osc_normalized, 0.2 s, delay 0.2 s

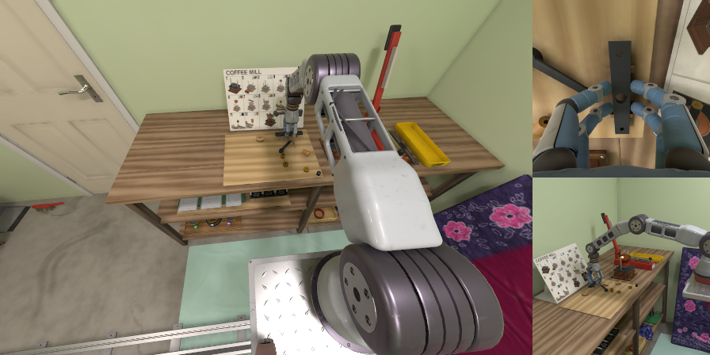R 941 -17 29, -1 0 -100, 100 0 -1, 25, tips 18 -20 147, 18 21 147, -18 22 146, -18 -20 147. Base. Head -6 54. Camera 195 183 672, 58 -6 -81, -10 -99 0

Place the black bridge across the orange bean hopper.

[0.000, 0.000, 0.000, 0.000, 0.000, 0.000, 0.92, 0.000, 0.107, -0.043, 0.000, -0.148, -0.060, 0.000, -0.130, -0.055, 0.000, 0.135, -0.064, 0.000, 0.000, 0.000, 0.000, 0.000]
